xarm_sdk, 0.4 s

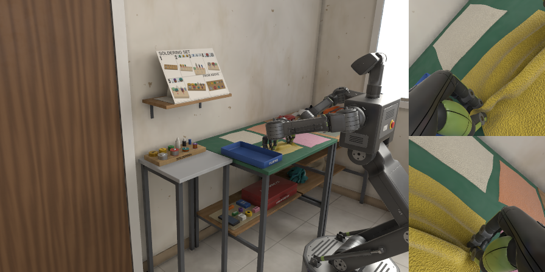R 515 -103 17, 2 -1 -100, 98 -18 2, 0, tips 14 45 121, 21 52 126, 4 59 123, -12 51 122, -28 85 110. L 517 99 15, 2 1 -100, -97 26 -2, 0, tips 16 -40 123, 21 -53 126, 4 -53 123, -13 -47 122, -28 -49 109. Base. Camera -538 1677 711, 68 -66 -31, -69 -72 0
right.set_servo_cartesian([514.6, -103.0, 16.7, 178.9, 0.1, 79.7])
right.set_gripper_position(0)
right.move_thumb(13.9, 44.5, 121.3)
right.move_index(21.3, 52.3, 126.3)
right.move_middle(3.9, 58.7, 122.6)
right.move_ring(-12.2, 50.5, 121.9)
right.move_little(-27.6, 85.3, 109.6)
left.set_servo_cartesian([517.5, 99.5, 15.1, -178.8, 0.6, -105.0])
left.set_gripper_position(0)
left.move_thumb(16.4, -40.2, 123.1)
left.move_index(21.4, -52.7, 126.3)
left.move_middle(3.8, -53.3, 122.5)
left.move_ring(-12.7, -47.0, 121.9)
left.move_little(-27.9, -49.2, 109.5)
base.move(0.0, 0.0, 0.0)

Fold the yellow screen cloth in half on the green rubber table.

right.set_servo_cartesian([512.9, -103.6, 23.9, 179.5, 0.3, 79.7])
right.move_thumb(19.0, 70.0, 107.5)
right.move_index(18.7, 27.5, 114.3)
right.move_middle(4.1, 56.2, 121.6)
right.move_ring(-12.2, 50.0, 121.9)
right.move_little(-27.6, 84.3, 109.6)
left.set_servo_cartesian([515.1, 98.9, 9.9, -179.4, 0.7, -105.2])
left.move_thumb(19.4, -72.0, 106.1)
left.move_index(18.4, -27.0, 114.4)
left.move_middle(4.1, -49.7, 120.8)
left.move_ring(-12.7, -46.9, 121.9)
left.move_little(-27.6, -50.0, 109.5)
